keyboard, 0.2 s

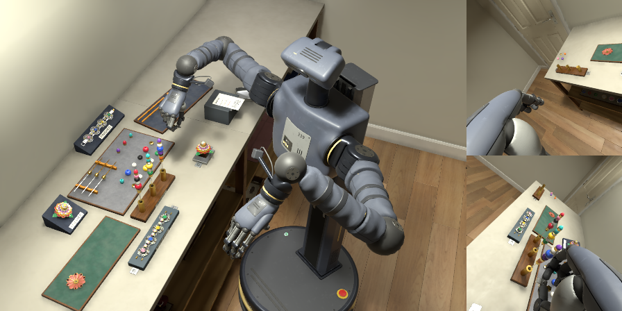R -191 1223 1414, -2 100 -3, -48 -4 -88, 3, tips 18 34 106, 19 58 108, 6 45 65, -10 42 58, -22 41 52. L 43 1046 801, 0 100 0, 83 0 57, 96, tips 15 12 123, 21 -106 124, 4 -106 125, -13 -107 122, -28 -104 102. Base. Camera 1420, 1 69 72, 100 -1 0

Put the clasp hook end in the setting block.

R> d8 r6 s21 e8 x3
